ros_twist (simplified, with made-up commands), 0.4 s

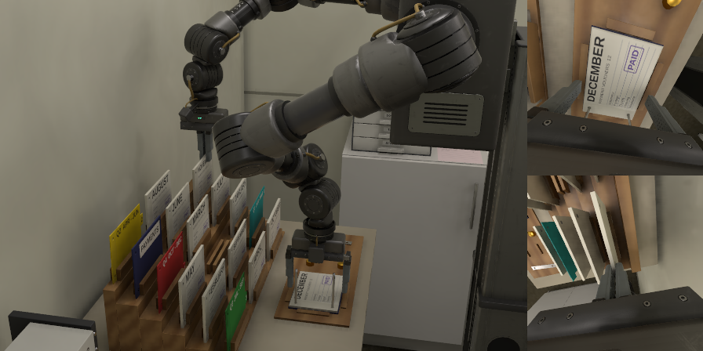R 594 -221 229, 0 0 -100, 100 1 0, 5. L 271 7 38, 0 0 -100, -100 -2 0, 110. Base. Camera 101 1290 830, 21 -90 -38, -98 -22 0

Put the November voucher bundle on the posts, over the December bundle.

right_twist: {linear: {x: -0.008, y: 0.011, z: 0.209}, angular: {x: 0.02, y: 0.04, z: -0.04}}
right_gripper: {position: 0.000}
left_twist: {linear: {x: 0.014, y: 0.003, z: 0.212}, angular: {x: -0.04, y: -0.06, z: -0.05}}
left_gripper: {position: 0.110}
cmd_vel: {linear: {x: 0.000, y: 0.000}, angular: {z: 0.000}}
